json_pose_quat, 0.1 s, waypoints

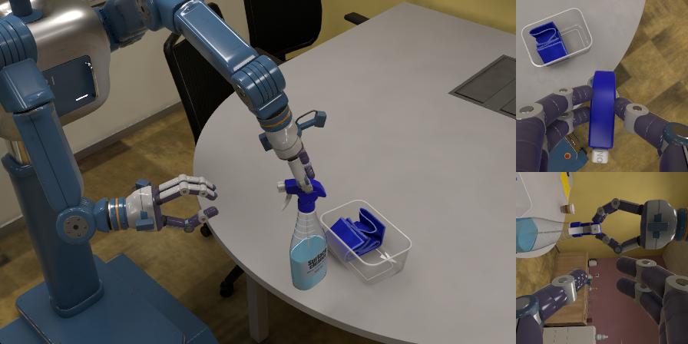R 651 7 374, 57 82 0, 0 0 100, 28, tips 0 -23 145, 12 22 147, -12 22 147. L 738 177 373, 22 28 -93, 78 -63 0, 18, tips 0 19 144, 12 -16 146, -12 -16 145. Camera 1354 -531 1109, -58 55 -61, 71 71 -3
{"right": {"position": [0.651, 0.007, 0.374], "rotation": [0.212, 0.212, 0.675, 0.674], "gripper": 0.028, "thumb": [0.000, -0.023, 0.145], "index": [0.012, 0.022, 0.147], "middle": [-0.012, 0.022, 0.147]}, "left": {"position": [0.738, 0.177, 0.373], "rotation": [0.080, -0.888, -0.423, -0.163], "gripper": 0.018, "thumb": [0.000, 0.019, 0.144], "index": [0.012, -0.016, 0.146], "middle": [-0.012, -0.016, 0.145]}}

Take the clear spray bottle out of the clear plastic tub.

{"right": {"position": [0.653, 0.012, 0.374], "thumb": [0.000, -0.024, 0.146]}, "left": {"position": [0.731, 0.139, 0.373], "rotation": [0.079, -0.887, -0.425, -0.162], "gripper": 0.003, "thumb": [0.000, -0.012, 0.127], "index": [0.012, 0.008, 0.135], "middle": [-0.012, 0.007, 0.135]}}
